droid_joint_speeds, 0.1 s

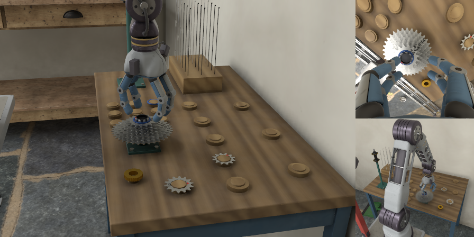R joints 4 21 127 4 31 35, 735 -21 111, 2 4 -100, 74 -67 -1, 58, tips 19 -37 147, 18 37 147, -18 37 147, -18 -37 147. Torso joints 320. Base. Camera 598 -937 519, 20 88 -42, 98 -22 1

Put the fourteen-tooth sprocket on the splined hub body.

[0.33, 0.21, -0.15, -0.09, -0.04, 1.59, 0.53, 0.000, 0.000, 0.000, 0.000, 0.000, 0.000, 0.000, 0.000, 0.000, 0.000, 0.000, 0.000, 0.000, 0.000, 0.000, 0.00]
